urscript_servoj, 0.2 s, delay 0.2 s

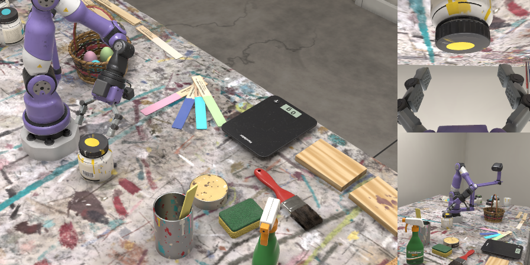R joints -22 5 135 65 59 85, 143 -98 134, -31 -63 -71, 90 -44 0, 82. Camera 461 -1284 1173, -4 75 -66, 100 6 0
servoj([-0.3830, 0.0891, 2.3573, 1.1431, 1.0331, 1.4922])
rq_move(2)

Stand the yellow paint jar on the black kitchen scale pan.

servoj([-0.3613, 0.1087, 2.3880, 1.0628, 0.9987, 1.5725])
